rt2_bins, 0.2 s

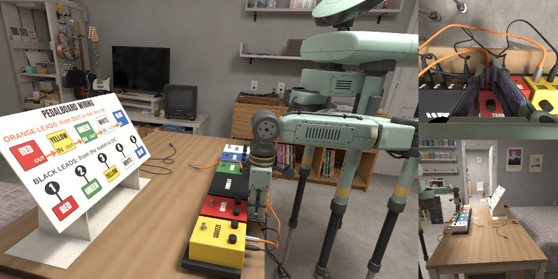R 485 319 822, -2 1 -100, 26 97 0, 12. Base. Camera 674 851 1216, -9 -94 -33, -100 7 5

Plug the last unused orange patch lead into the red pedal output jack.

0 128 128 128 128 128 128 255 128 128 128
